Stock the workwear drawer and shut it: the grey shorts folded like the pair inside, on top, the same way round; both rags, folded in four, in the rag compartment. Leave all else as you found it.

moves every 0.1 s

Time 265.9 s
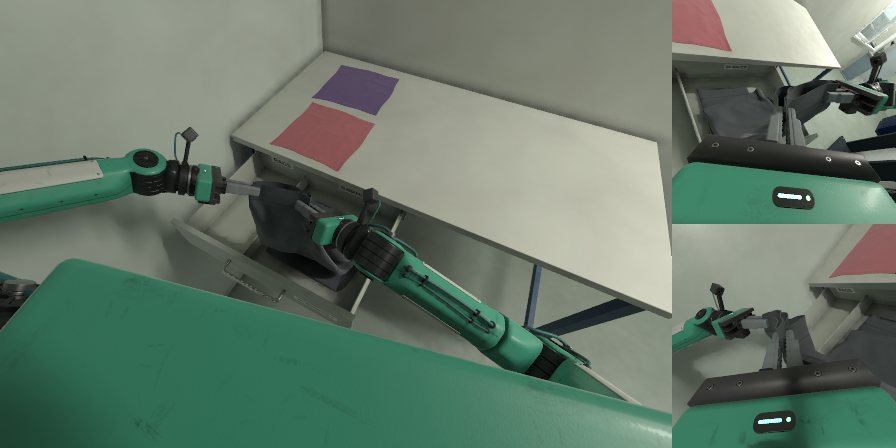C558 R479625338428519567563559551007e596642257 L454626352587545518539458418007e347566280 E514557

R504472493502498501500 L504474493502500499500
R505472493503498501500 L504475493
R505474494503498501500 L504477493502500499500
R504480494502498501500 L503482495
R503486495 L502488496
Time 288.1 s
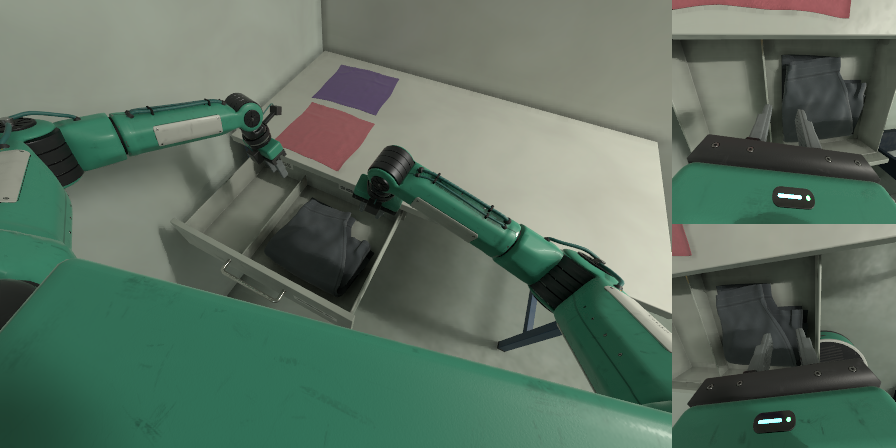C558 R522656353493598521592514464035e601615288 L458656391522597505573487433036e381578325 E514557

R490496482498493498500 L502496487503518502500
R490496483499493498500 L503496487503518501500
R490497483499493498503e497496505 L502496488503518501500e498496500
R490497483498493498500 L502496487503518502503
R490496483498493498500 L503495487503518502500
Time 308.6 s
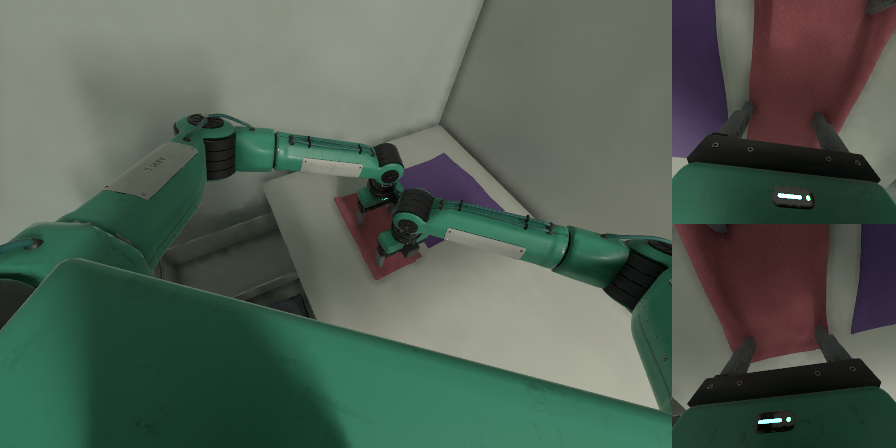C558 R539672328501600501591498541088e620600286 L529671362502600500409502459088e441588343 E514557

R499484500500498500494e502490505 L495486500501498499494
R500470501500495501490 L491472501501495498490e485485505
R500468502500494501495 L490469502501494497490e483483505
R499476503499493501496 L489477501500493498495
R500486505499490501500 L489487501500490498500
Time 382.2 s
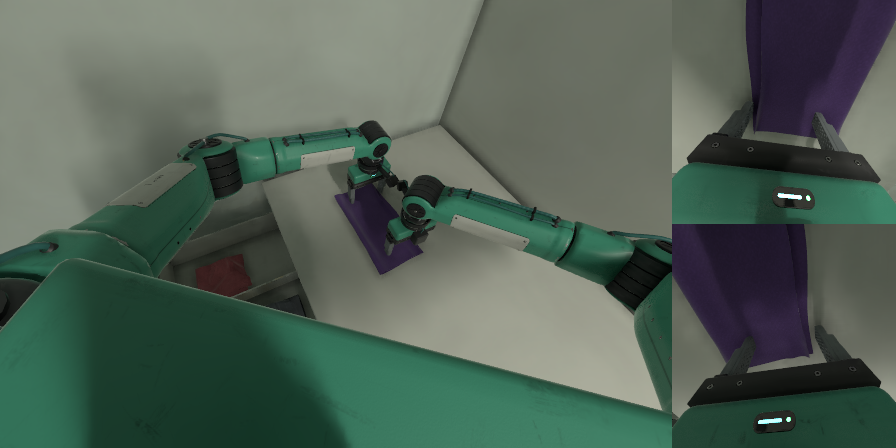C558 R546671337502600500591498541088e621600285 L523671381502600500409502459088e440598339 E514557

R500485500500497500494 L497485499501498499495
R499470500500495501489 L495472499501495498489
R498468501500494501500e504483506 L493470499501494498500e486487505
R499476501499494501496 L493478497500493498497
R499486503499490501500 L493487497500490497500
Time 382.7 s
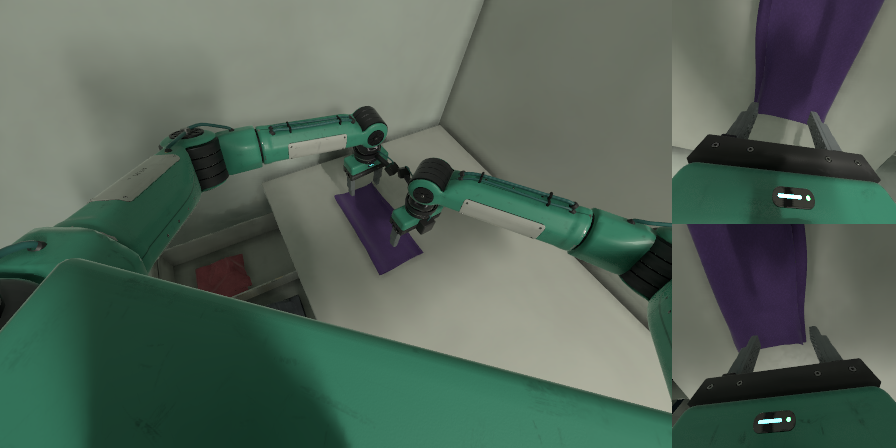C558 R546659337500600500587500550073e623594287 L520659381505600502414505450074e434594340 E514557

R498494504500486502497 L492494498499485496496
R498498505500484503500 L490498497499483496500
R498498507500484502496 L488498496499483497497
R498498509501485502500 L487499495499483497500
R498498510501485503497 L487498496499483496496
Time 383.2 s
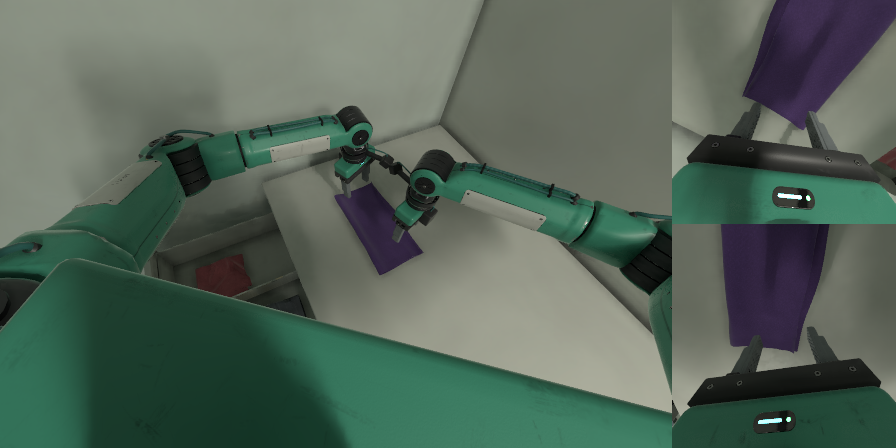C558 R545659341496600499569504573063e623592288 L514658379511599503434510425063e425596338 E514557

R498498512500484503500 L487499495498483496500
R497498513500484502497 L486498495498483496497
R496498514501484502500 L486498496499483496500
R496499514501484502496 L487499496499483497496
R496499515500485502500 L489499496499483497500
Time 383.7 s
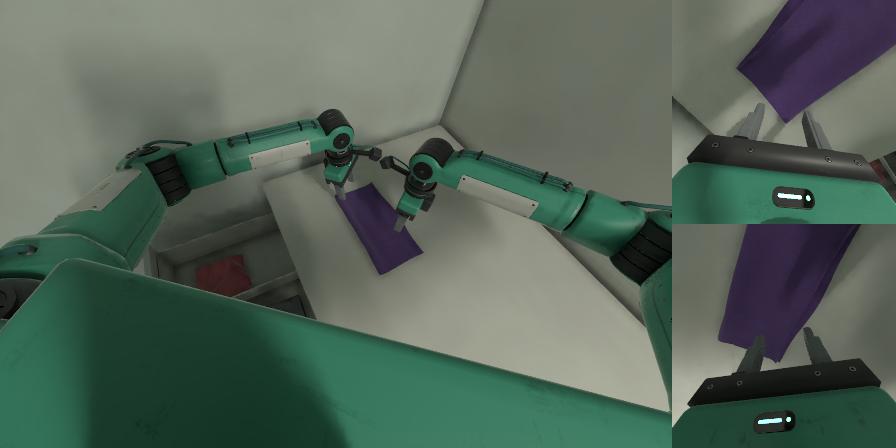C558 R543658349492600497543506590056e620591291 L507658378517598505463511408056e415599334 E514557

R496499516500485502497 L490499496499483496497
R495498516501484503500e488495511 L491499498499483496500e488502495
R494498516501484503496 L492499498499484497497
R493499516500484502500 L494499499499484497500
R493500517500485502500 L496499500498483496500
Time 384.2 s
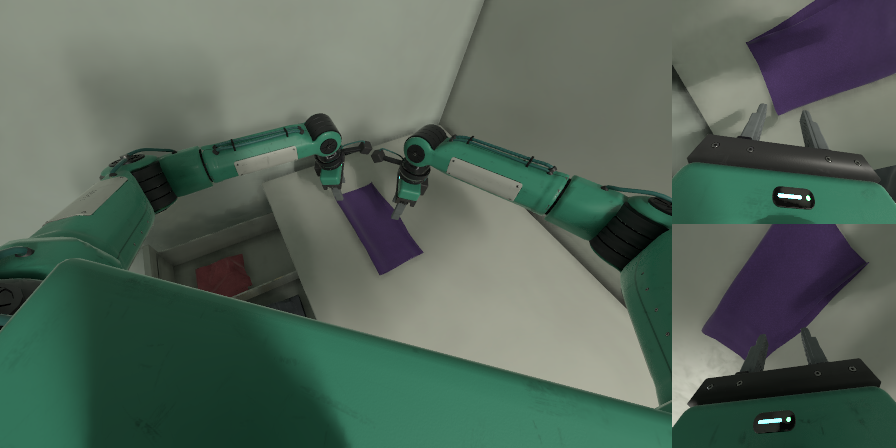C558 R540658359488599494514508599049e613589297 L503658377521597509494511401050e408601331 E514557

R492500518501485502500 L498499501498485497500
R491500519502485501500 L499501500498487498500
R489502520502485500500 L500502500497487498500
R487504522501485500497 L500502500497487497497
R485505524501485500500 L501504500497488497500
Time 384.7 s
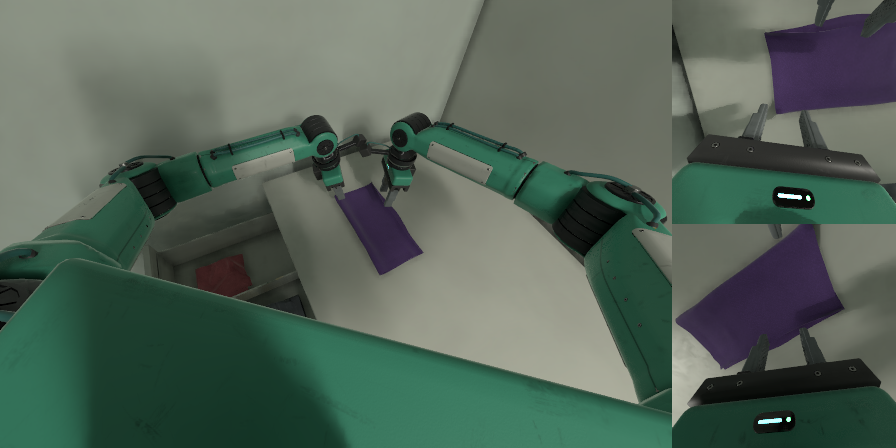C558 R534660371489599492486507599046e601589304 L502659378524597510520505402047e407604329 E514557

R484506525502485500500 L500505501497488498500
R482507526502485500500 L501505501497488498500
R482508528501486500500 L501506501497488498500
R481508529501486500500 L501507500497488498500
R481508527502486500500 L501506500497488498497
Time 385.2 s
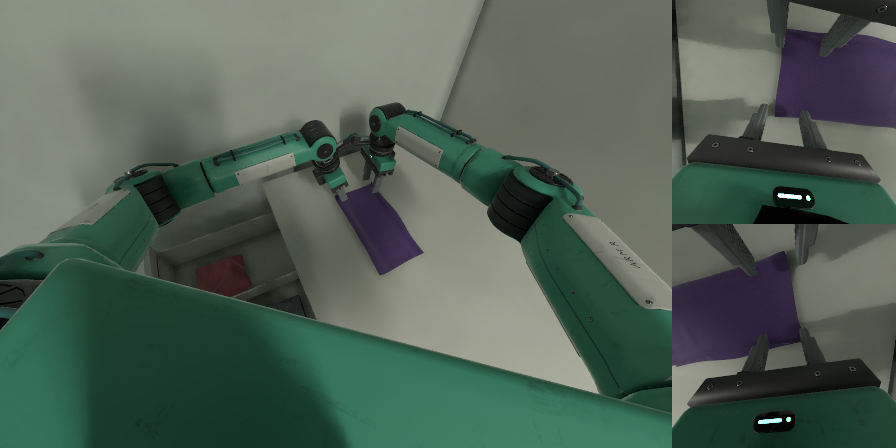C558 R524664386490599490459505591046e576588311 L503663379526596509542498409047e408607327 E514557

R488504516502491500500 L501503500498492498497
hold
hold
hold
L500499499
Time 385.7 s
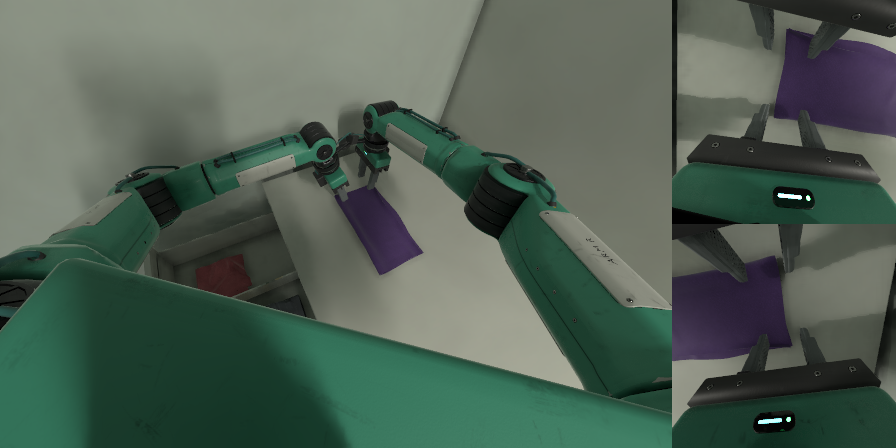C558 R522665389491599491454504589046e566588312 L503664379526596509546496411044e408608326 E514557

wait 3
R501499498
hold
hold
L501499499
R501498497 L502499499
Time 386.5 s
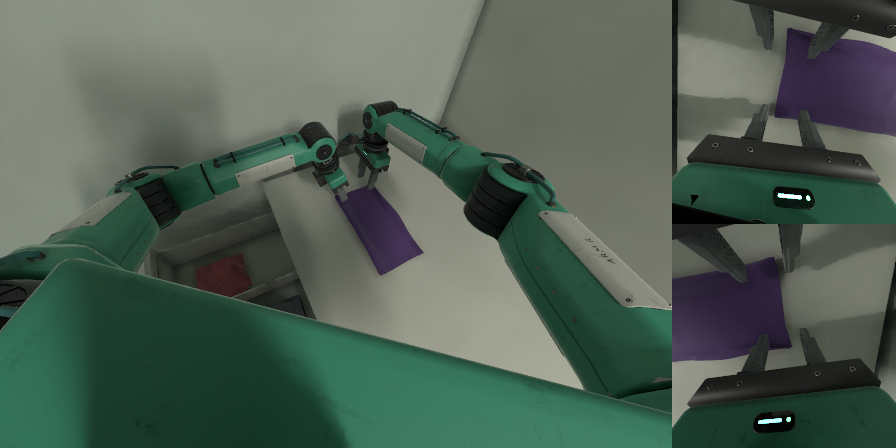C558 R522665389491599491454504589046e567588312 L503664379527596509546496411044e408608326 E514557

hold
L501498498
hold
hold
R502502497 L501503499501501501500
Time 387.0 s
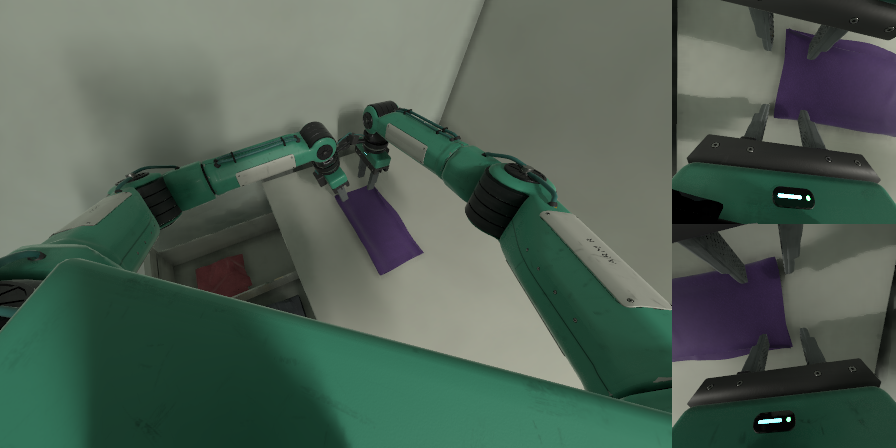C558 R522665389491599491454504589046e567588312 L503664379527596509546496411044e408608326 E514557

R503505497500501501500 L502506500
R504507496500502501500 L503508500500502500500
R504507496500502500500 L503507500
R504507496500502500500 L503508499500502500500
R504506496500502501500 L502507499
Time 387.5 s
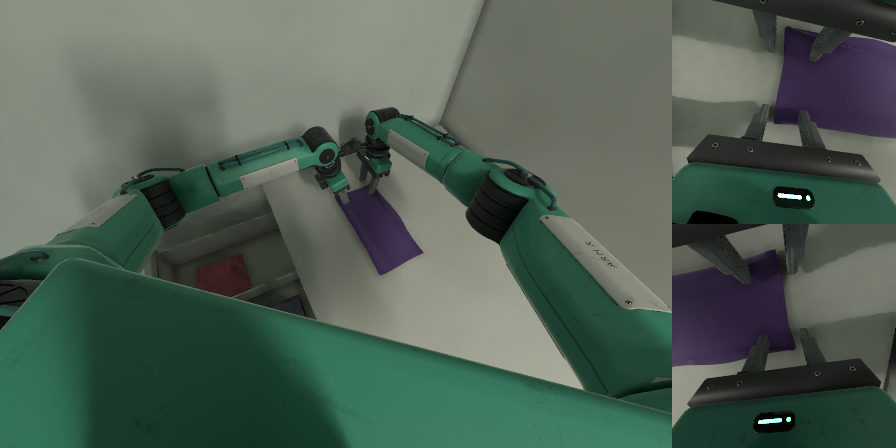C558 R523669388490599491457504590046e568590311 L504668379526596509543496410044e410610326 E514557

R504506496 L502507499501502500500
R504506496500501501500 L502507500
R503504497
hold
hold
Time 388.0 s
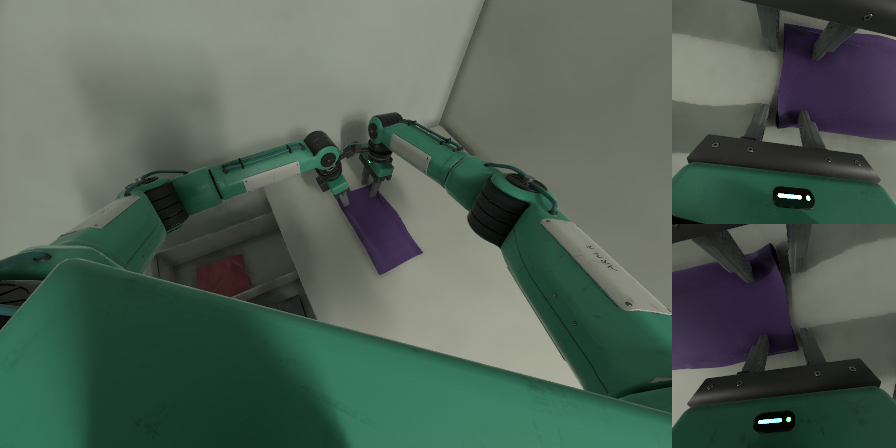C558 R525672388489599491458504591046e569592311 L505671380527596509541497409044e411611326 E514557

R502501496499500499491 L502501497499500500494
R503501493499500499484 L503501495498500500486
R503501492498500499500 L503501493498500500500
R503501493498500499492 L503501493498500500490
R503501493498500499500 L503501492498500499490
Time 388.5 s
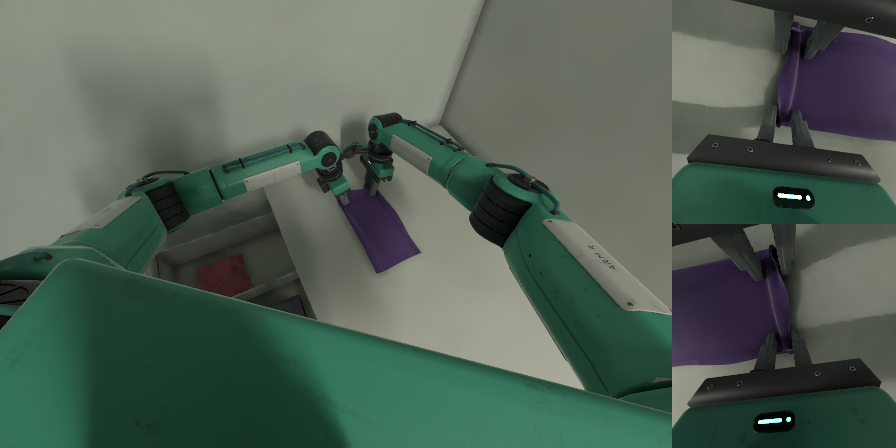C558 R526672386491599489459507591022e570592311 L506671378527596506541494409021e411611326 E514557

R503501493498500500492 L503501493498500499494
R503501493497500499500 L503501493498500499500
R503501494497500499494 L503501494497500499492
R502501494498500499500 L502501495497500499500
R502501495498500499500 L502501496497500499500
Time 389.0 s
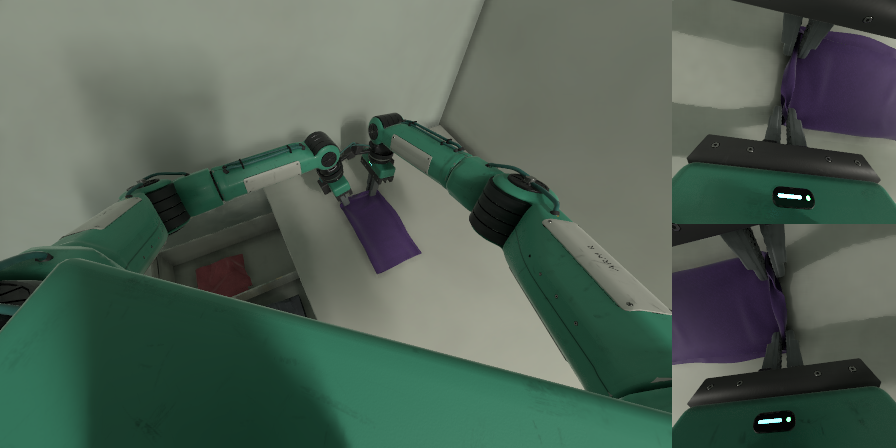C558 R526671384492598485459511590008e570592311 L507670376529596503541490410009e411612325 E514557

R502501496498500499500 L501501496
R502501496498500499500 L501501496498501499500
hold
hold
R501501497499500500500
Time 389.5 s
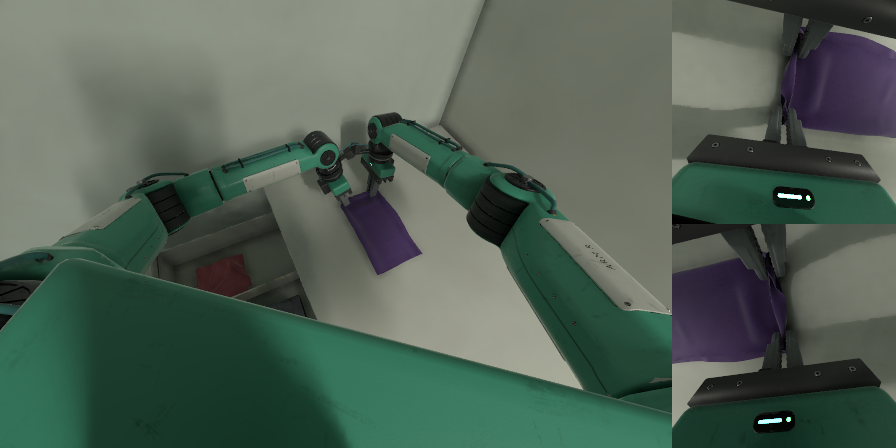C558 R527671383493598483459513590008e569592311 L507670375531595500541487410009e411612325 E514557

hold
hold
R504491491503500501500e525496499 L504491490502500502500e500496503
R507481485506500502500 L507481484505500503500e498493504
R510476483507500503495 L509476483507500503500
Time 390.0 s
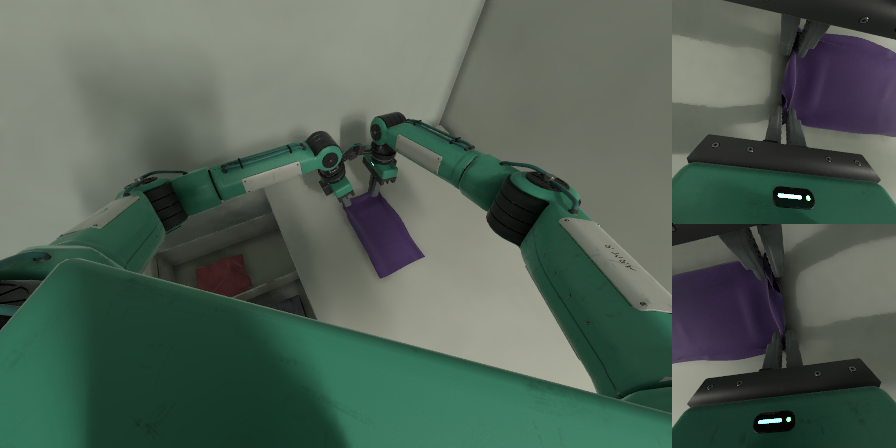C558 R528668380492599486459509591007e580590309 L508667372529596504541491409008e411610325 E514557

R508477484506500504500 L507477483507500503500
R506480486506500504500 L505480485506500503500
R506482487506500503500 L505483487506500503500
R507484487506500503500 L506485487506500503500
R507485487506500503500 L506486486506500503500
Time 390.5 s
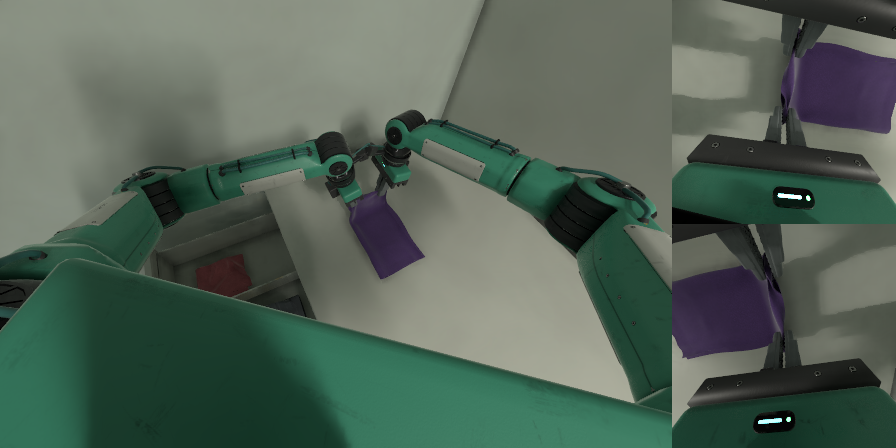C558 R531659373486599498458496591005e600588304 L512657365524596516541505409008e410608327 E514557

R507486486506500503500 L506486485506500503500
R507486485506500503500 L507486483506500503500
R509486482508500503500 L509486480507500504500
R510485479510500504500 L510486478509500504500
R512487476511500505500 L511487475511500505500
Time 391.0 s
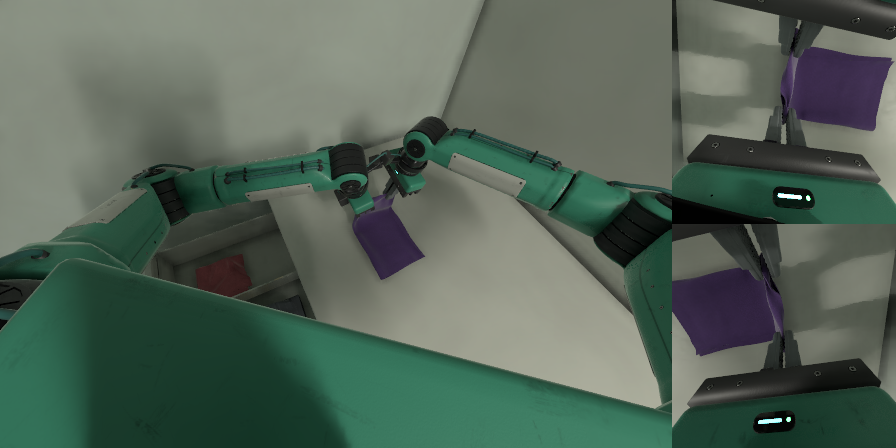C558 R535651364480597512459481589005e616587296 L516650355518594529540519411008e414608329 E514557

R512490475510500505500e534499474 L511490474511500505500
R512496475510500505500 L511496474510500505500
R512500476511500504500 L511502474510500505500
R512505476511500504500 L510506475510500505500e524507501
R511507478511500505500 L510507476510500505500e524506500
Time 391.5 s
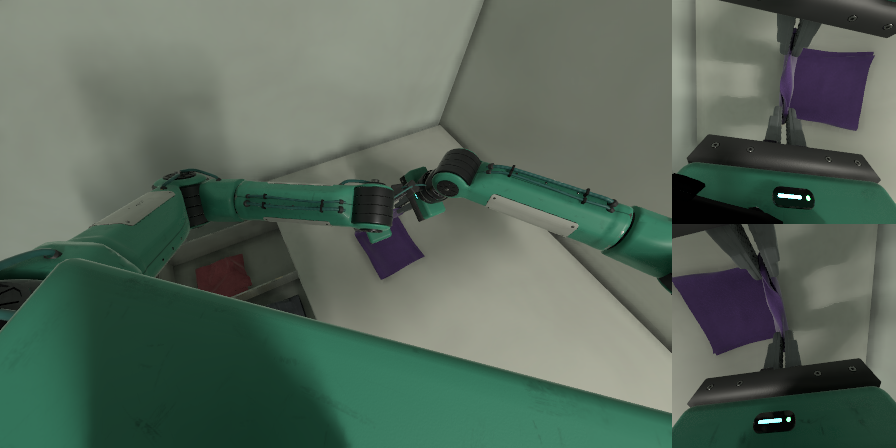C558 R541650351471591530462460583005e632589281 L522649342509588547537540417008e426611330 E514557

R509508481509500504500 L508508479509500504500e521507498
R508508483508500503500 L507509481507500503500
R507510485507500503500 L505511484506500503500
R507511487507500503500 L505512486506500503500
R506512488507501502500 L505513485506500503500
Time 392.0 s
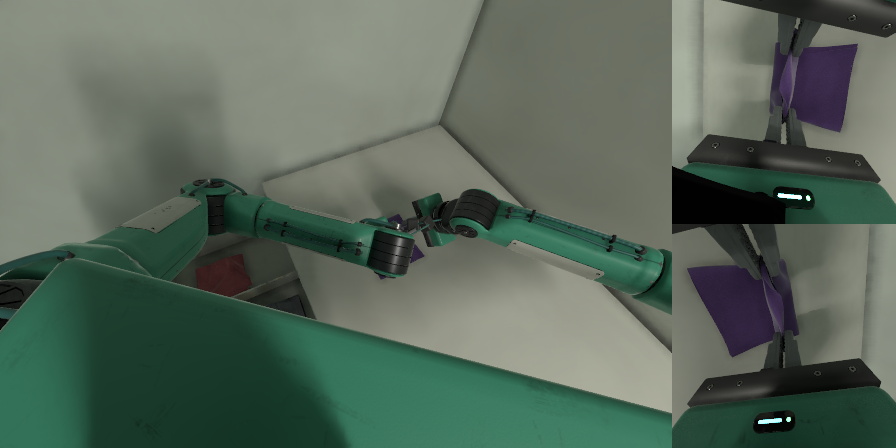C558 R545656343465584542465446577004e640594267 L526654333504581559534554423008e436615328 E514557

R506513487507501502500 L505515485506500503500
R507515487507500502500 L504517485506500503500
R507517486507500503500 L505518485506500503500
R507520486507500503500 L505521485506500503500
R506520487506500502500 L505521486506500502495
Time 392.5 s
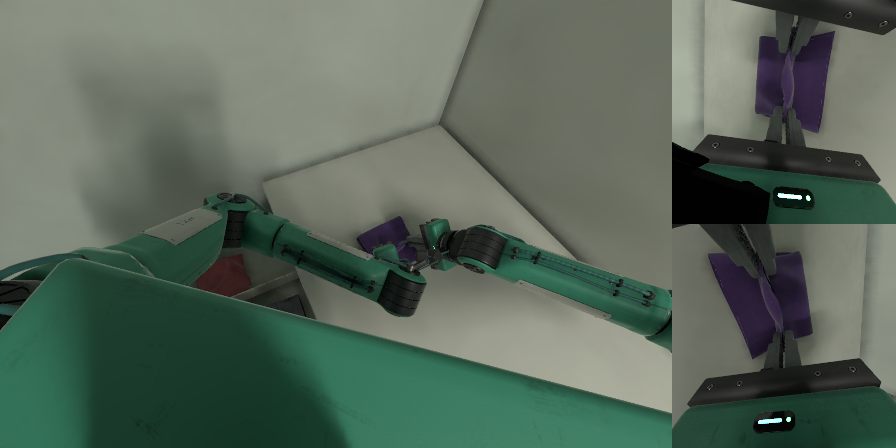C558 R548665336461576552468436570004e643601254 L530664326500573568531565430007e444621324 E514557

R503512492504500501500 L502514491
R500504497 L500505497501500501500e504500500
Le502497502
hold
hold
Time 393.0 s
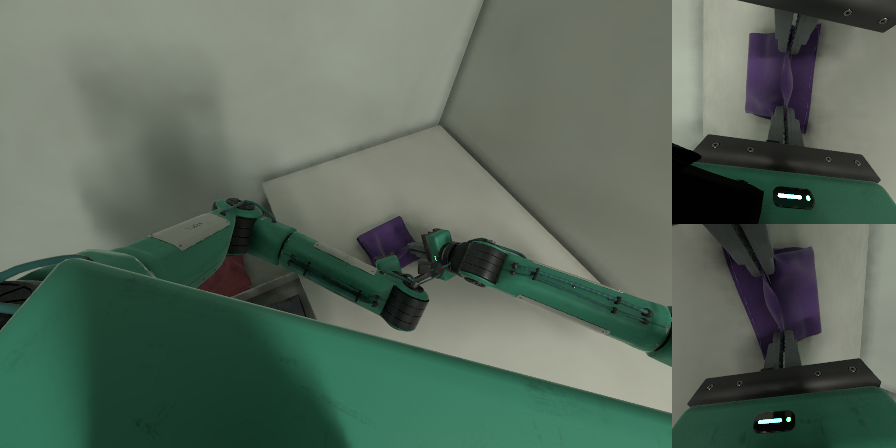C558 R549668334460574554469433568004e643603251 L530668324498571570530567432003e447623322 E514557

hold
hold
hold
R498499501 L497499500
hold
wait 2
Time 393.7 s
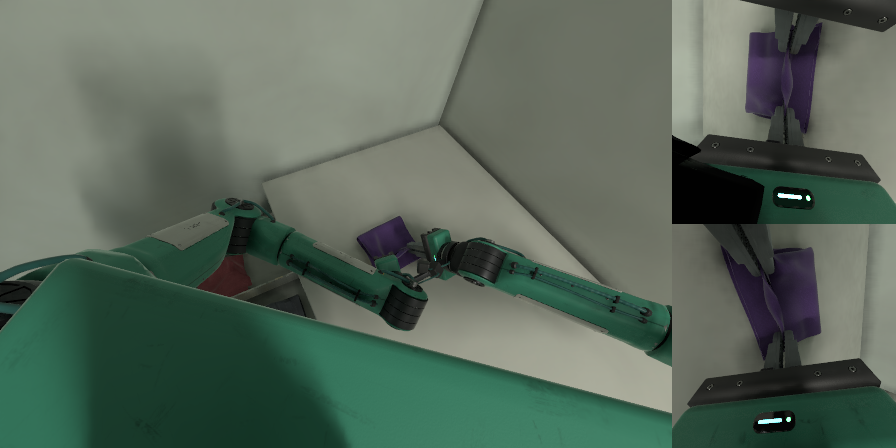C558 R549668334460574554469433568004e643603251 L530668324499571570530567432003e446623323 E514557

R499498500500500500515 L499498499500500500515
R499497499500500500511 L499497499500500500512
R500497499 L499497499
R500498498 L499497499
R502498496 L501498496
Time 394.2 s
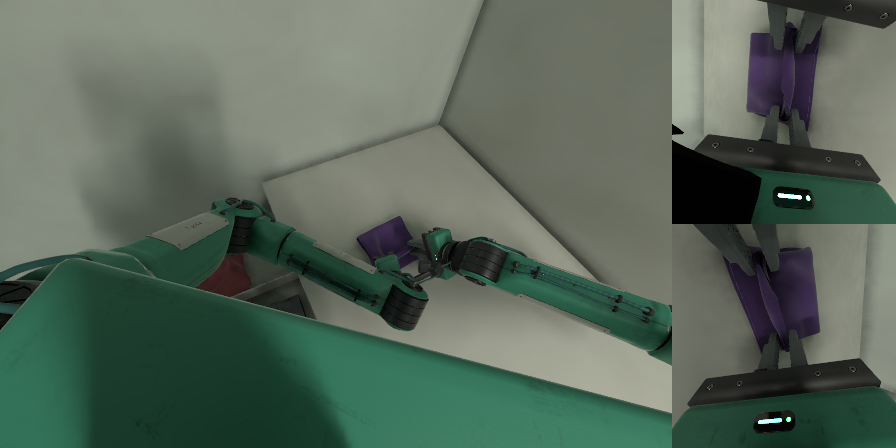C558 R550668334460574554469433568015e644602251 L530667324498571570530567432015e446622323 E514557

R504498492 L502498492
R506498489 L504498488
R507499487 L505498486
R507498486498500499500 L505498486498500498500
R508497486495500498500 L504497486495500497500
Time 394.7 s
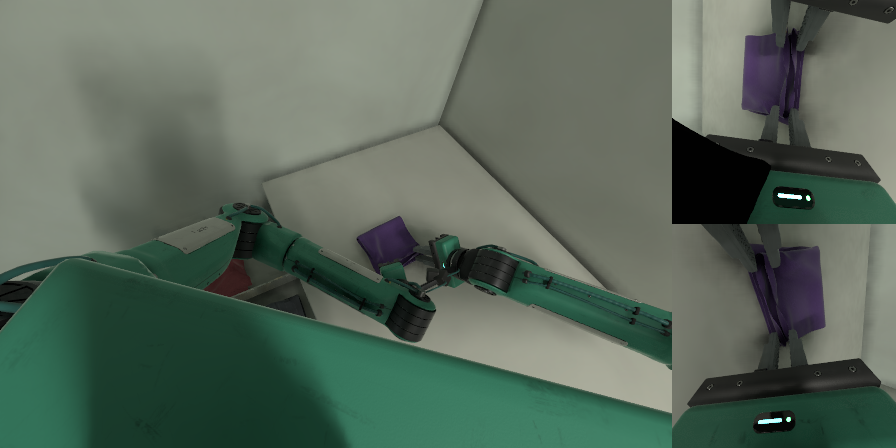C558 R553667328460574554469434568015e647600246 L533666318499572569531566432015e449625321 E514557

R506495489494500497500 L504495488493500497500
R505494492493500497500 L503494491493500497500
R503492496491500496500 L501493495491499497500
R502491498489500495500 L499492498489499496500
R500490501488500495500 L498491500489500495500e488497504
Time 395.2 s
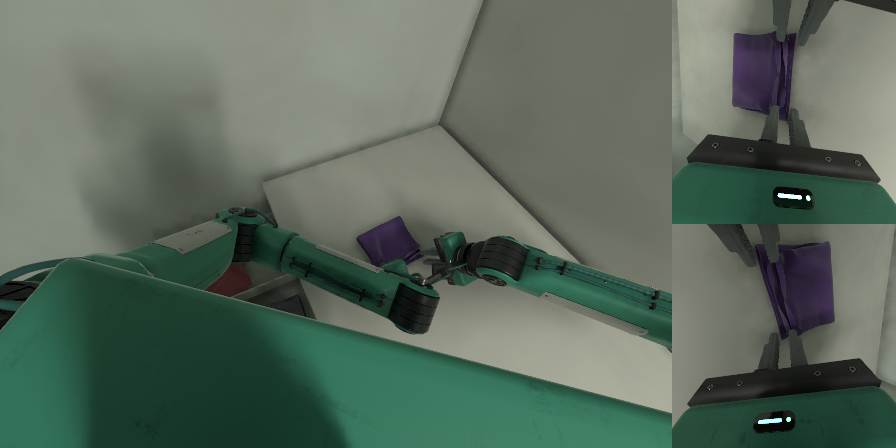C558 R556664325465584542465447577015e648594250 L534663314503582557535553422015e447626319 E514557

R499489504488500494500 L497490502488500496500
R498487506488500494500 L496488505488499496500
R497485509488500495500 L495487507488499496500
R495483512489500495500 L494485510488500496500
R494483514490500495500 L492485512489500496500
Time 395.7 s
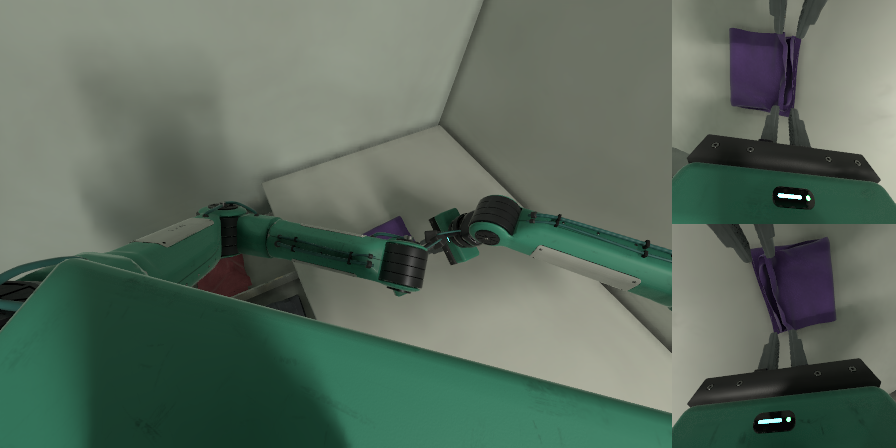C558 R556657329474594522461469587015e644588264 L532657317510592537539531413015e439624321 E514557

R496488509493500497500 L494490508493500497500
R498495503
hold
hold
hold
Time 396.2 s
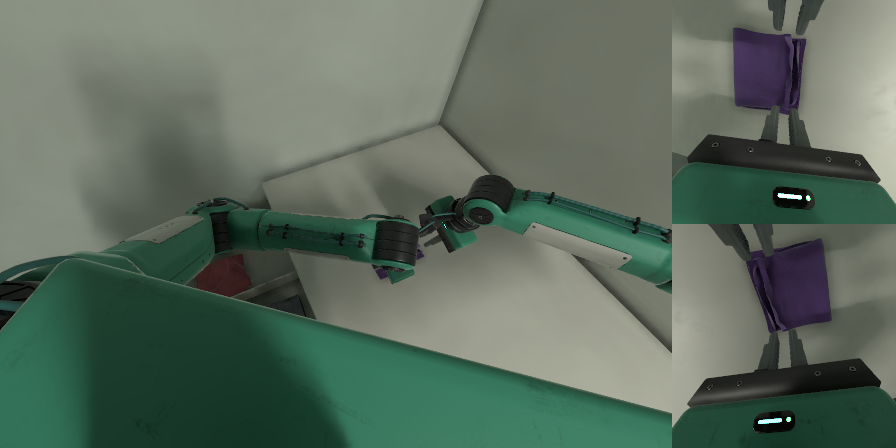C558 R555654332477596516460476588015e642586269 L531654319512594531540524411015e436623322 E514557

hold
L499500500
hold
hold
R492503509496500498500 L497503512496499498500
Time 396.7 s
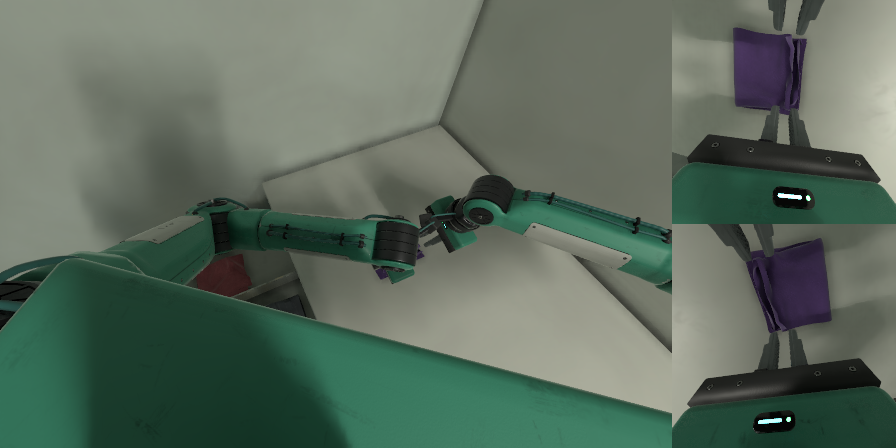C558 R555654332477596515460476588015e642586269 L531655320513594531540524411015e436623322 E514557

R486508519492500497500 L494507524492499496500
R483510524490500496500 L492509529491500495500
R485510521490500496500 L494509525491500495500
R487509515490500497500 L496508520491500496500
R490509511491500497497e475501525 L497508515491500496497
